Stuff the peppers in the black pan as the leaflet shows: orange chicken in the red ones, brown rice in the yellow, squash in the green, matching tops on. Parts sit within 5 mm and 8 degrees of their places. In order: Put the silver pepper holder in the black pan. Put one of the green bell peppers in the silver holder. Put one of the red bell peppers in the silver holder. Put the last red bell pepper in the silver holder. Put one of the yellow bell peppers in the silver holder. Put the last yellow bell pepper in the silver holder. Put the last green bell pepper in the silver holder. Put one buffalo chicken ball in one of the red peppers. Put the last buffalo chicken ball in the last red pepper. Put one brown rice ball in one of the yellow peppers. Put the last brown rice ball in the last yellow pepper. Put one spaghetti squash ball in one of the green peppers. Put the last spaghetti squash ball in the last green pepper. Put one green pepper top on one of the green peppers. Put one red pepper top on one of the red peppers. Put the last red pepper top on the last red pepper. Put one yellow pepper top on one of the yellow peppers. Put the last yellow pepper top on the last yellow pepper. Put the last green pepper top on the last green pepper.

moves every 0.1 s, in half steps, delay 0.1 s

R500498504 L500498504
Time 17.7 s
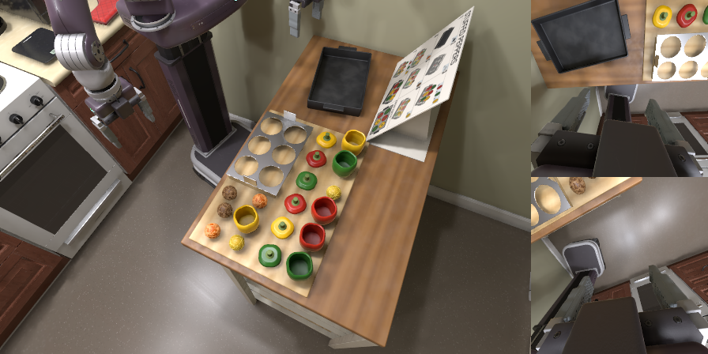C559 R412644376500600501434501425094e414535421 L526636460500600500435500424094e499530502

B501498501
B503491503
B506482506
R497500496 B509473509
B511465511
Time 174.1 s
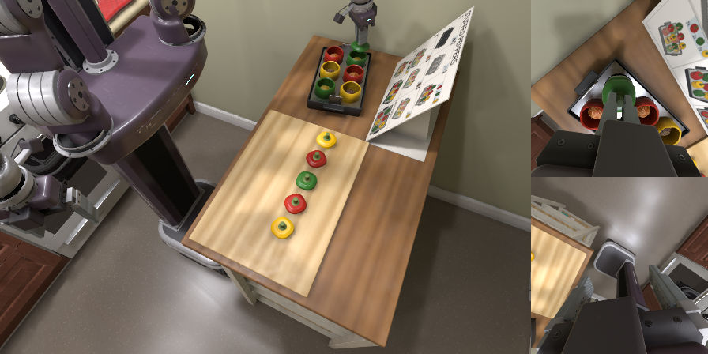C559 R399633310500600500403500475094e397522353 L579678497520598506529500404012e513585471

L496538498
L497536496500500500500
L499524497
L498512499
hold
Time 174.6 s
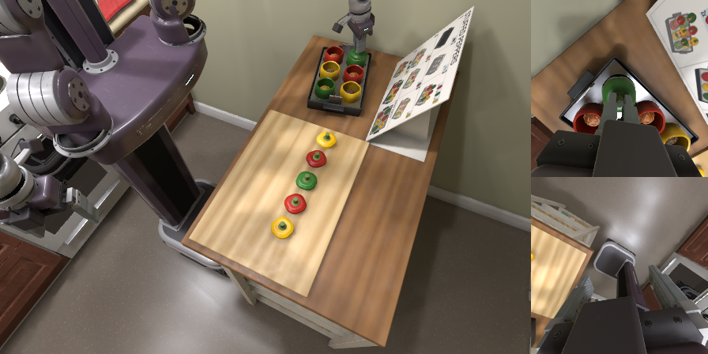C559 R399633310500600500403500475094e397522353 L579686496520598506529500404012e514592471

hold
hold
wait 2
L496498498499500502514
hold
hold
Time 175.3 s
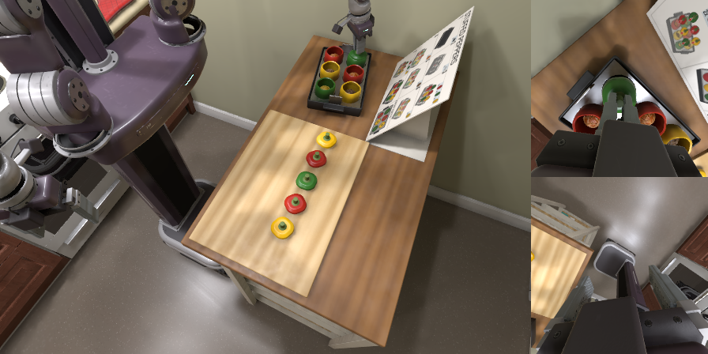C559 R399633310500600500403500475094e397522353 L579686496520598506529500404014e514592471

hold
L500488500
L499474502501500498500
L491464484
L477462449
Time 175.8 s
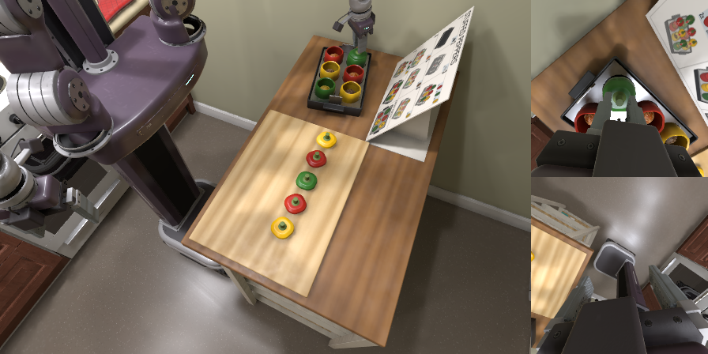C559 R399633310500600500403500475094e397522353 L579684497520598506529500404026e514591471

L464466418499504502500
L455476401500508504500
L450486394500508504500
L451492392499508506500
L451494392499508506504
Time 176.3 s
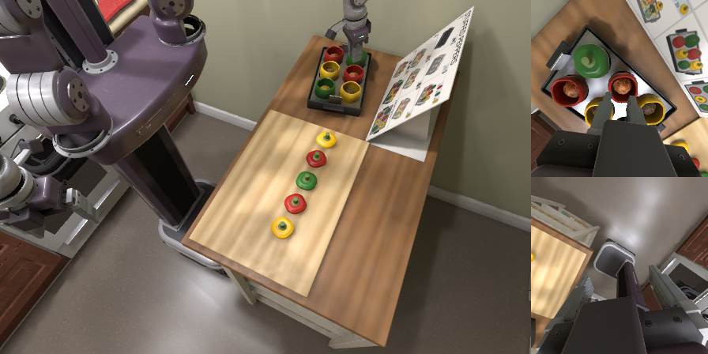C559 R399633310500600500403500475094e397522353 L570678474519598505524500403026e513573461

L451496392499510506500
Re500502500 L449498391497510505500e499466438
L449498391497510505500
L449500391499508506500
L451498392499508506500
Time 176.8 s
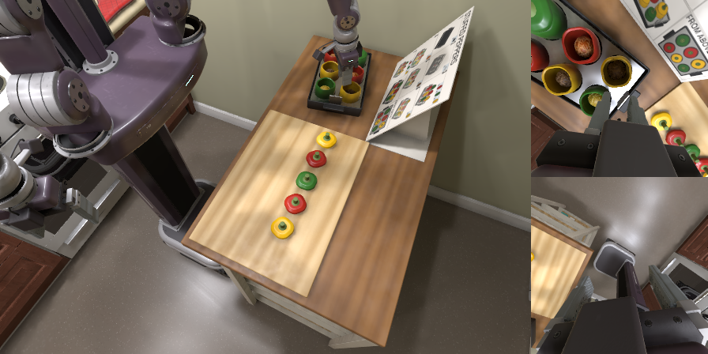C559 R399633310500600500403500475094e397522354 L558677447515599503516501401030e512563445

L451500392497510505500
L452500393497510505500
L451504392497510505500
L451506392498510504500
L450512394500508504500
